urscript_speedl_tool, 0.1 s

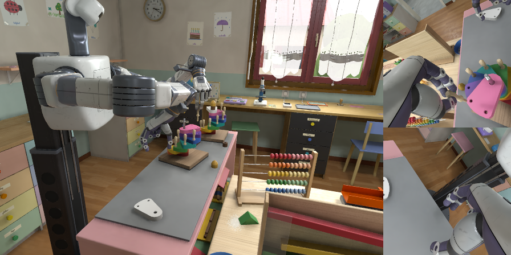R -121 352 819, 2 100 3, -99 3 -14, 67, tips 15 6 124, 24 88 125, 6 88 125, -10 40 66, -22 39 60. L 35 258 1079, 1 100 -2, -21 2 98, 4, tips 15 -36 124, 25 -56 126, 6 -55 125, -9 -41 58, -21 -41 53. Base. Camera 1322, 0 32 95, 100 -1 0

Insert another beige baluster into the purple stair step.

speedl(in_tool([0.257, 0.112, 0.126, -0.05, 0.01, -1.16]), a=5) # right
rq_move(76) # right
set_thumb([0.000, 0.000, 0.000]) # right
set_index([0.000, 0.000, 0.000]) # right
set_middle([0.000, 0.000, 0.000]) # right
set_ring([0.000, 0.000, 0.000]) # right
set_little([0.000, 0.000, 0.000]) # right
speedl(in_tool([0.015, -0.105, 0.080, 0.00, 0.00, 0.00]), a=5) # left
rq_move(255) # left
set_thumb([0.000, 0.000, 0.000]) # left
set_index([0.000, 0.000, 0.000]) # left
set_middle([0.000, 0.000, 0.000]) # left
set_ring([0.000, 0.000, 0.000]) # left
set_little([0.000, 0.000, 0.000]) # left
set_base([0.000, 0.000, 0.00])
